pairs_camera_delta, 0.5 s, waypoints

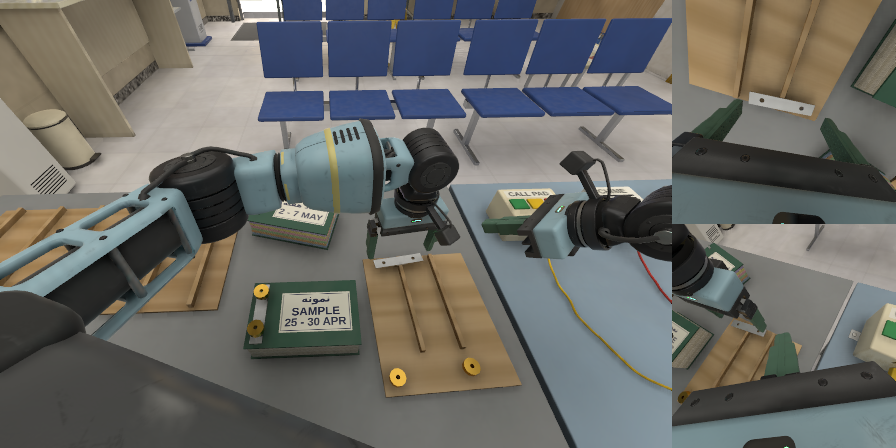R 274 3 485, -47 3 88, 76 -50 42, 0. L 128 48 552, -1 67 74, -98 12 -13, 110. Base. Head 18 48. Camera 505, 0 -67 -74

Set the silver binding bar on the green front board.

R: position x=+0 y=+0 z=+0 grip=+1 | L: position x=+5 y=+23 z=+22 rotation rx=+0.0 ry=+0.0 rz=-0.1 | base forward=+0 left=+0 turn_left=+0.0
